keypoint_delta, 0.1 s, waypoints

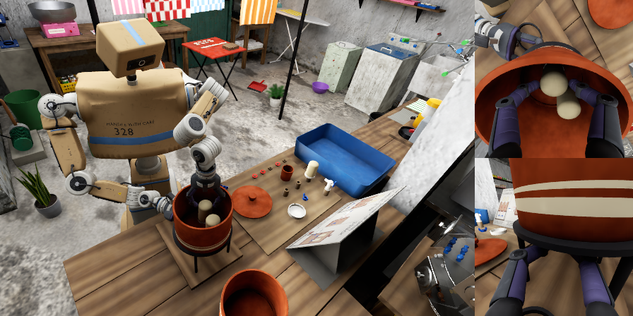R -70 800 556, 90 -4 -43, -43 2 -90, 0, tips 0 -5 144, 0 9 146. L -50 683 545, -1 100 0, 100 1 4, 48, tips 0 33 146, 0 -31 146. Base. Camera 907, 6 65 76, 100 -9 0

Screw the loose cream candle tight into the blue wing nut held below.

R500501499500499502501499501t500524485i500463475 L499501499485499518517500486t500491499i500513498 B500500500
